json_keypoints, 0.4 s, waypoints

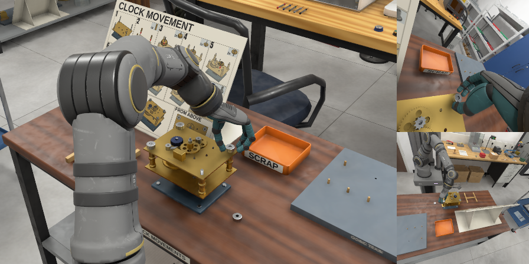R 505 150 120, -1 1 -100, 68 -74 -1, 21, tips 12 22 104, 20 56 105, 5 56 105. Base. Camera -143 -296 702, 63 52 -57, 63 -78 -1
{"arm": {"points": [505.8, 149.3, 239.8, 490.9, 165.3, 120.0, 518.7, 134.9, 119.6], "thumb": [12.1, 22.5, 104.3], "index": [20.1, 56.4, 104.8], "middle": [5.5, 56.2, 104.6]}, "base": [0.0, 0.0, 0.000]}

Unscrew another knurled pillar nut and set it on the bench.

{"arm": {"points": [503.9, 152.2, 240.5, 508.9, 171.4, 120.4, 499.2, 131.7, 120.6], "thumb": [13.0, 23.1, 104.3], "index": [20.1, 56.4, 104.9], "middle": [5.5, 56.3, 104.5]}, "base": [-0.1, -0.1, 0.000]}
